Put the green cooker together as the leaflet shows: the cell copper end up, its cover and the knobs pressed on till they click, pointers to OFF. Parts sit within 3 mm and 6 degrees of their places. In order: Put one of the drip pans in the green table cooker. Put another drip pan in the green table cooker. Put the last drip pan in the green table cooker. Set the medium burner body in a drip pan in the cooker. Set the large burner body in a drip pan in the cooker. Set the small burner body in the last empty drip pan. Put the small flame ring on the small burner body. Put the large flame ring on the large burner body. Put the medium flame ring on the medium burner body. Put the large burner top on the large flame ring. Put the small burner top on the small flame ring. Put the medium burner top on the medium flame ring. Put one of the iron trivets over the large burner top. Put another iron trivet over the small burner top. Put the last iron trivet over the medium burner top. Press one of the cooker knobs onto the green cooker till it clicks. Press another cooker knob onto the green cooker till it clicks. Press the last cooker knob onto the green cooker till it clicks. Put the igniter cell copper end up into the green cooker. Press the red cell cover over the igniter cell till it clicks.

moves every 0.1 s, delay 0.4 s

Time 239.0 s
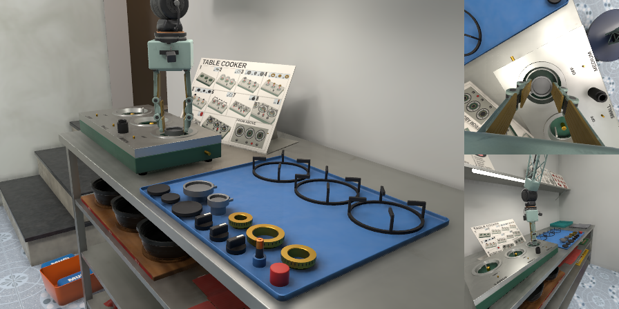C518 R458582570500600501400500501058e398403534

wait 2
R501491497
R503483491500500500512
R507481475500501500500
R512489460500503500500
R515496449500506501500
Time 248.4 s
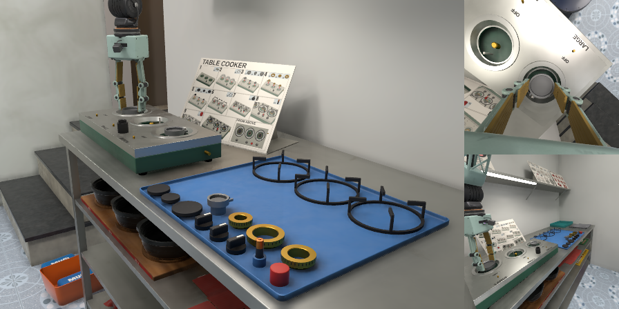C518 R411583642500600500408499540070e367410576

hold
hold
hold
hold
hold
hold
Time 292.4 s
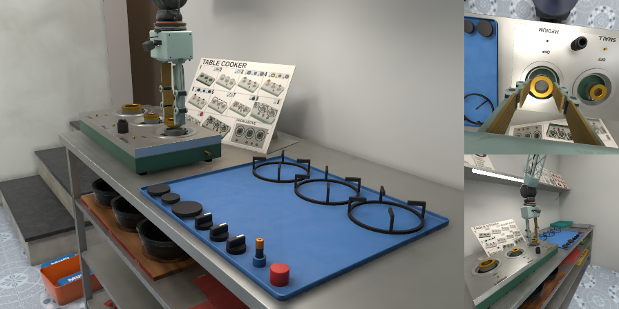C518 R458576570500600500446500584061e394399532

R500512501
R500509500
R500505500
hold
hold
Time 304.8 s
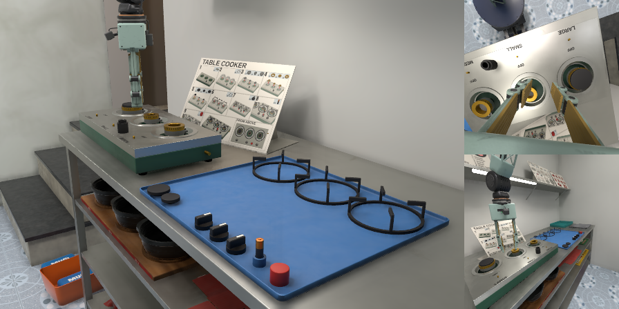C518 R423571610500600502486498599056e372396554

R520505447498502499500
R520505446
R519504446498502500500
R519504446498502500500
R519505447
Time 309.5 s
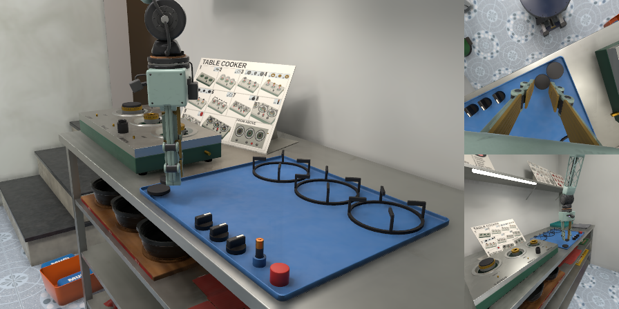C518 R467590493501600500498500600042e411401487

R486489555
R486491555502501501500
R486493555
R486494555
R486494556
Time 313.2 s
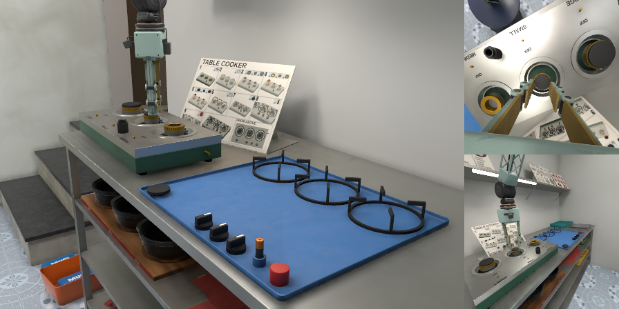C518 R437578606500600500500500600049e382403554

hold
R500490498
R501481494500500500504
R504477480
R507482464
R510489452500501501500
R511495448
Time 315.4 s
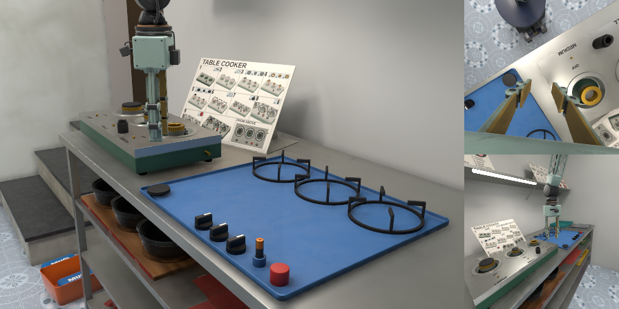C518 R454578527499600502506498600060e397392507

R507526464
R505524477
R503519488
R501511496
hold
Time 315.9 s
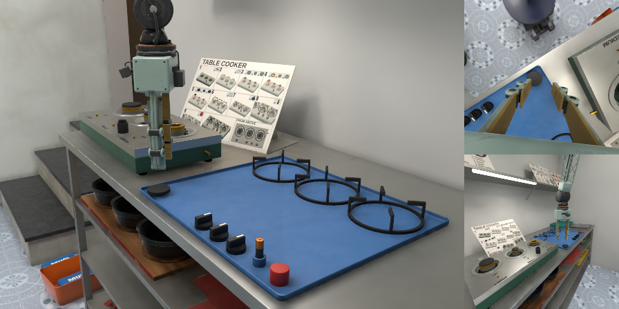C518 R459589503500600502508498600060e408399493

hold
hold
R500508501
R500515502
R501518501
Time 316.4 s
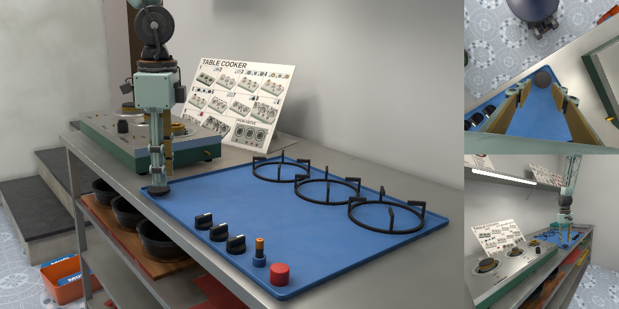C518 R460595500500600501508499600060e412402492

R500515500
R500508500
hold
hold
R500500500500500500485
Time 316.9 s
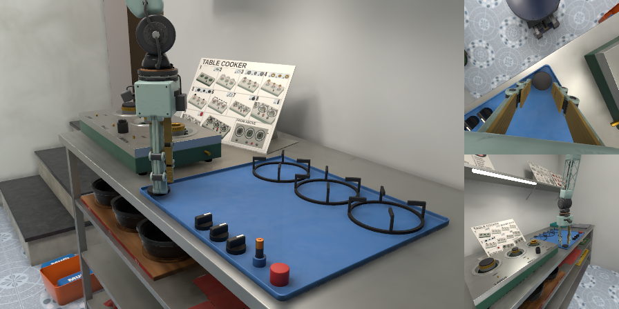C518 R460600500500600500508500600060e415406493

hold
hold
hold
hold
hold
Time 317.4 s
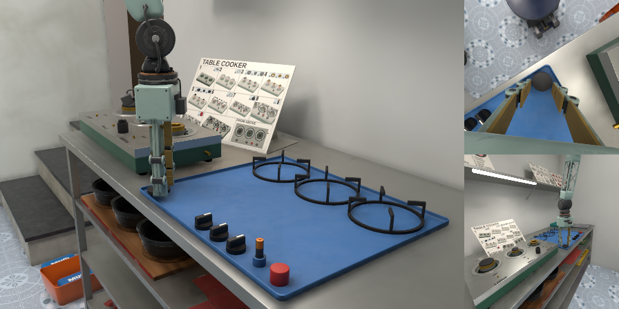C518 R460601500500600500508500600059e416407493

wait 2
R500490500
R500480503
R500470515
R501468529
R501469541
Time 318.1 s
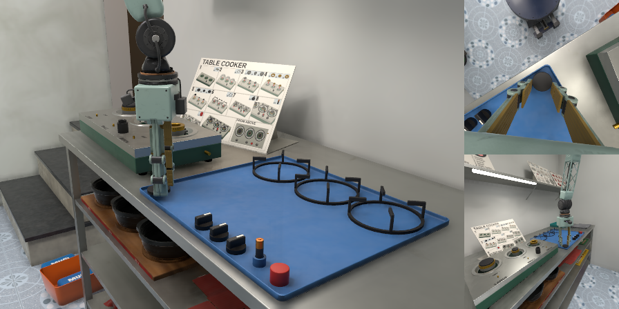C518 R460601500500600500508500600054e416407493

R501472547500501501500
R502476551
R502478551
R501480552
R501480552502501500500
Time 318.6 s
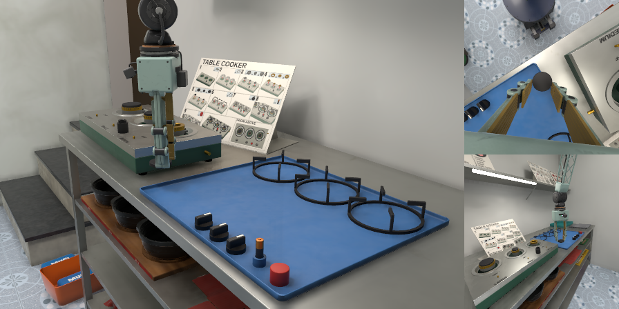C518 R460586513501600499508501600054e406398499

R502481553
R502482553
R502485553
R501488552502501501500
R501496547
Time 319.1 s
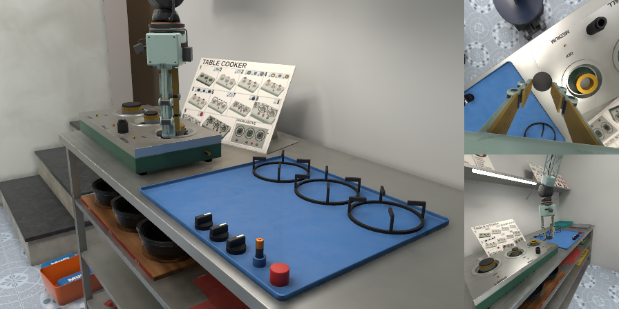C518 R461575540500600499510501599054e397394514

R501503539502500500500
R501510523
R501513508
R501510500
hold
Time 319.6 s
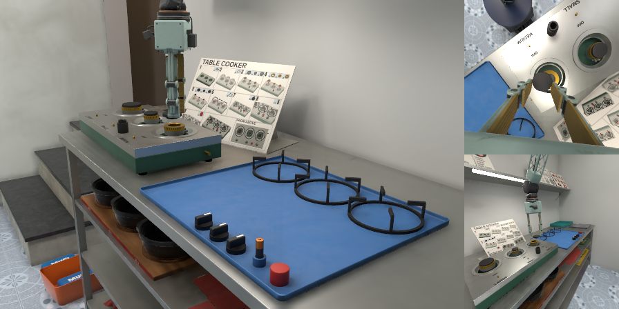C518 R461569568499600499511501599054e393397530

hold
hold
R500504500
R500509500
R500511500
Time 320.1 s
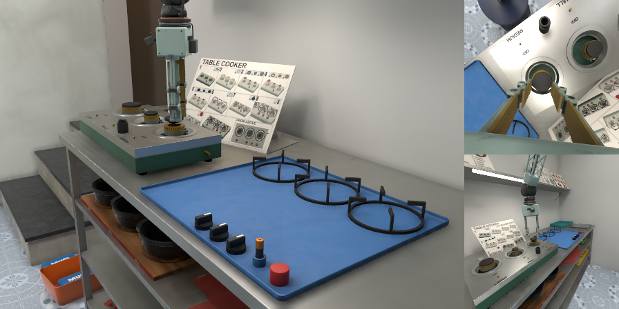C518 R461573570500600501511500599054e395399531

R500509500
R500505500
hold
hold
R500501499500500500510
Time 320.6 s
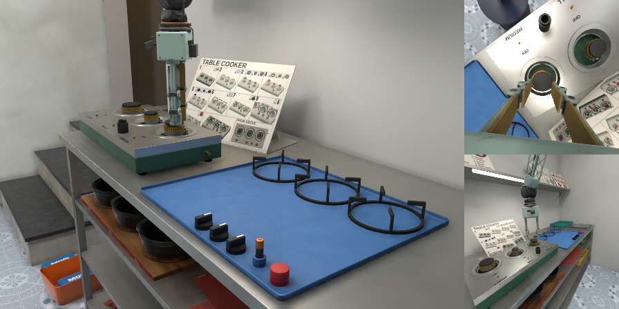C518 R461577570500600500511500599054e397401532

R500501499500500500505
hold
hold
hold
hold
hold
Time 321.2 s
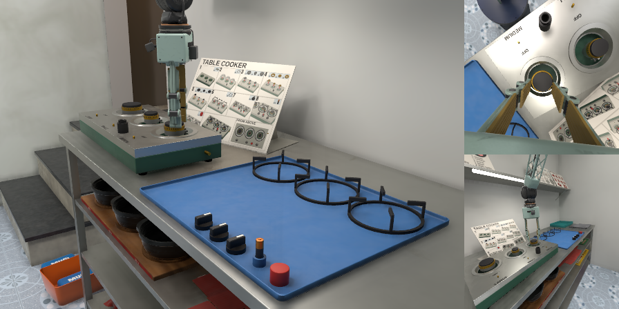C518 R461578570500600500511500599063e397401532

hold
R504491499
R509483496500499500540
R523482489500494500540
R536491484500489500540
R541498483500484500540
R538502484500482500540
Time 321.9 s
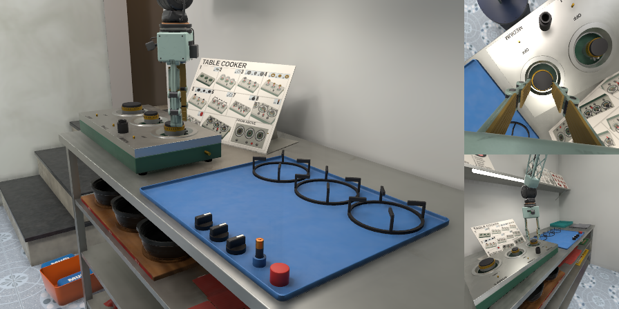C518 R463574569500600500510500599062e396400531

R534503485500481499540
R532504485500480499540
R529504487500480499540
R528504488500480499500
R526505489500481499500
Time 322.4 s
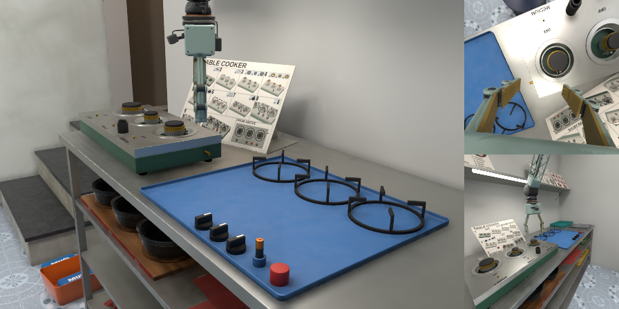C518 R480572562499600501486499599124e403404526

R526504489500481498500
R526505488500481498500
R525506488500481498500
R525505489500481499500
R526505489500481499500
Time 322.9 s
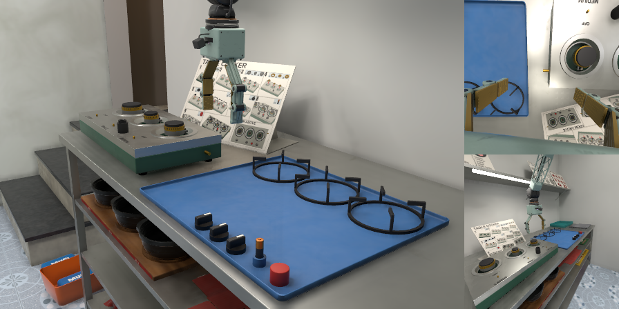C518 R495574556498600501451499587171e412411522

R527507488500481499500
R527507488500481498500
R527508488500481498500
R528509487500481498500
R530512487500481499500
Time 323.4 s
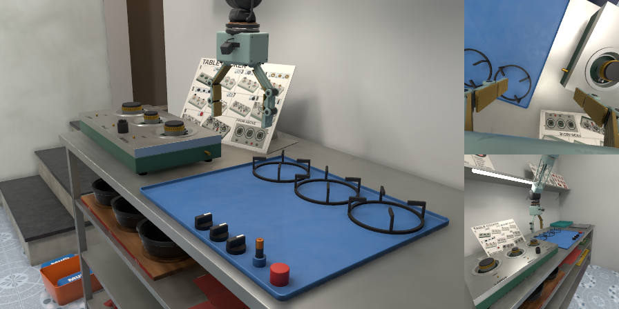C518 R508576550498600501423498564171e420419518

R533515486500481499500
R534522485500484499500
R531527486500488498500
R521527491500494498500
R511521495
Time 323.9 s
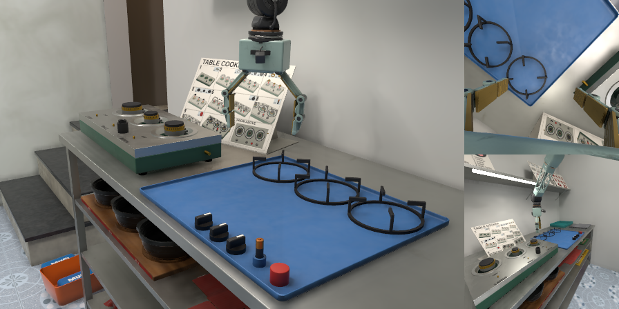C518 R523581543498600500405498532171e429430515

R504512499
R501504500500500498500
hold
hold
R499510500
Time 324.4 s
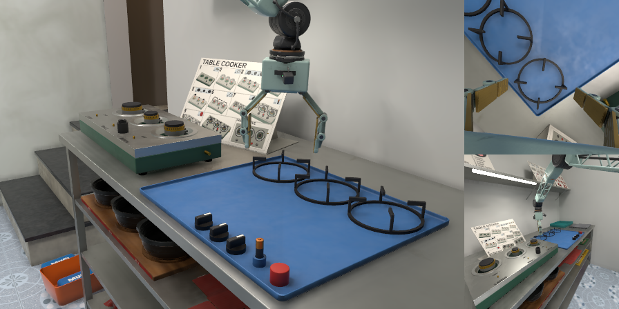C518 R535593538498600500402498517171e439446512

R500518500
R500523500
R500518500
R500510500
hold
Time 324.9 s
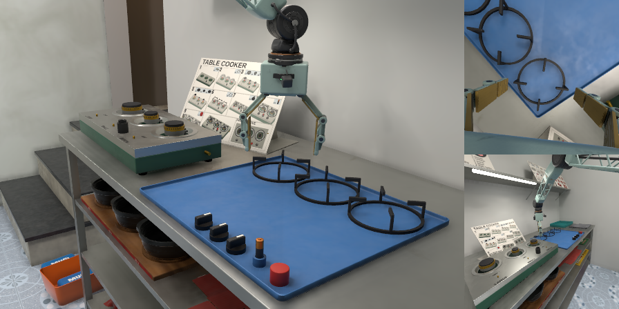C518 R535596538499600500401499517171e439446512

R500500500500500499500
R500499500500500499476
hold
hold
hold
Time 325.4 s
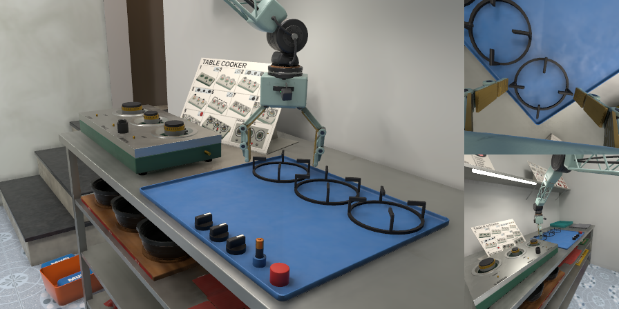C518 R535602538499600500401499517171e441451513

hold
hold
hold
hold
R500490500
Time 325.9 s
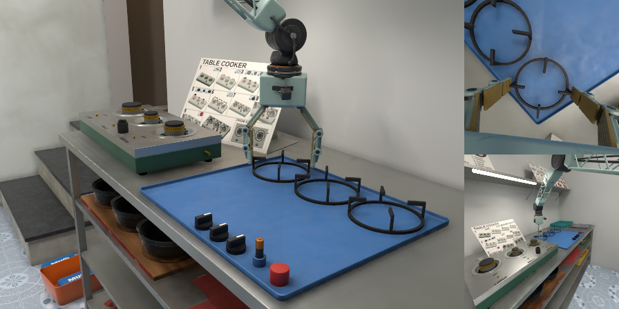C518 R535602538500600500401500517157e441450513

R500478500
R498462502
R495454504
R486451511
R478453518
R469461526
R463471532
R459483536
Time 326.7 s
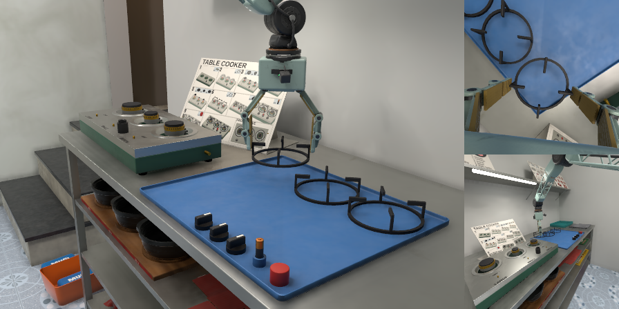C518 R534589539501600500401501517157e437441512

R456490538500501502500
R456496538
R455497538
R455498538
R455498538
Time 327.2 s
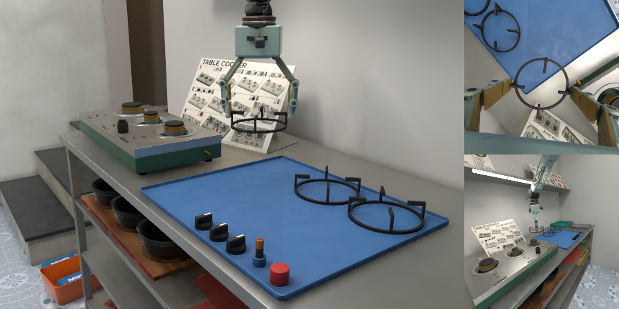C518 R515571554502600500402502518157e420420521

R455499538
R456498538
R455498538
R455498538
R456498538501501502500
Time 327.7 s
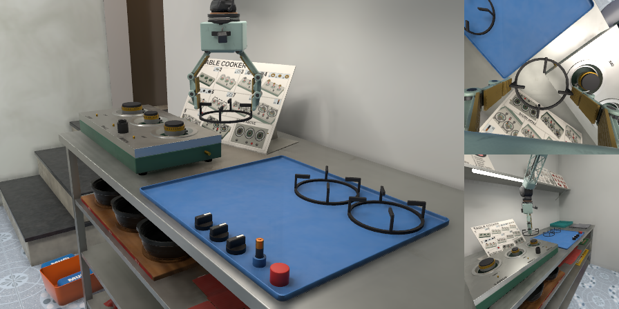C518 R494570572502600500402501518157e409413531

R456499538
R456498538
R455498539
R455498538
R455499538
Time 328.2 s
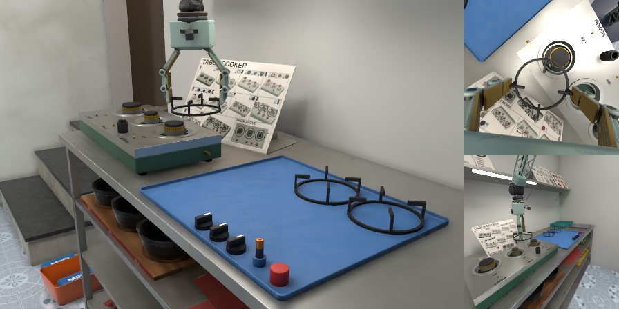C518 R470569592501600500402501519157e396406542

R456498538
R456498538
R456499538
R455500538
R456501537
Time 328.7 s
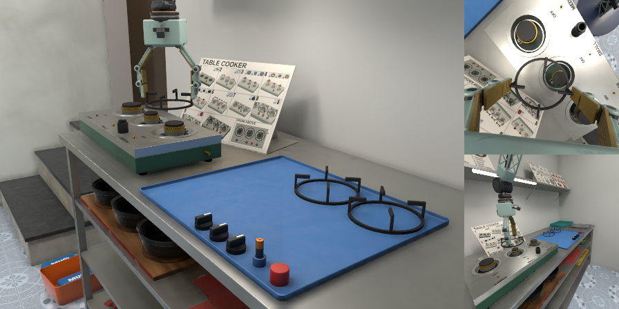C518 R447569612501600500402501520157e383403554

R457505537
R463511532
R470516526
R482518515501501501500
R493516506
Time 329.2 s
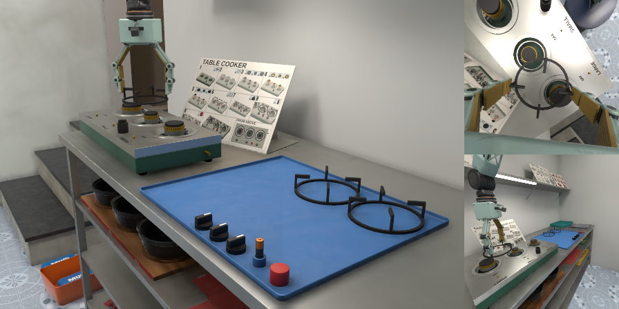C518 R423569631501600500402501520157e370402565

R500510500501500501500
hold
hold
R500499500
R500500500
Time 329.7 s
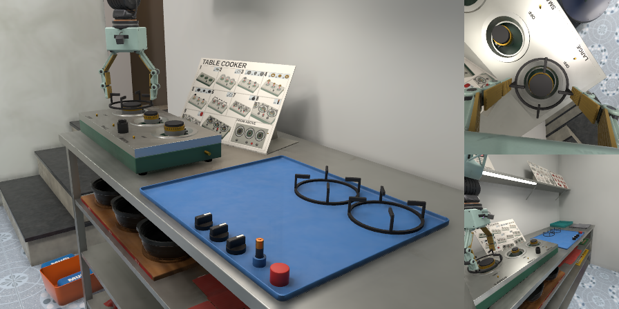C518 R410577642500600499402500520157e365407575

R500505500
R500510501
R500511501
R500508500
hold
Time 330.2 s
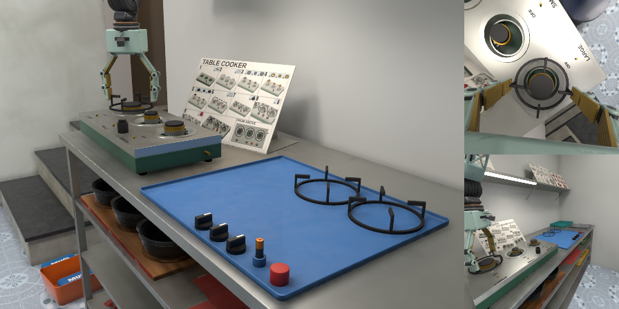C518 R410578642500600500402500520157e365408575

R500501500
R500500500
hold
R500501500500500500515
hold
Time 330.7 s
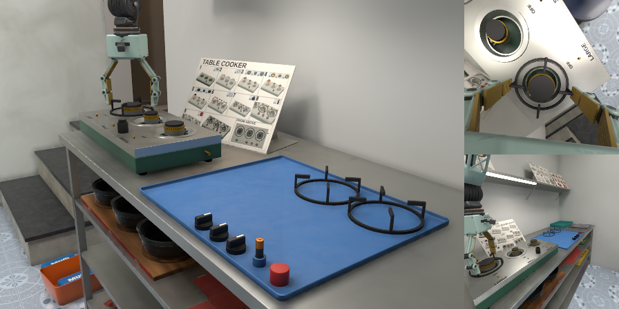C518 R410582642500600500402500520157e366410576

hold
hold
hold
hold
hold
hold
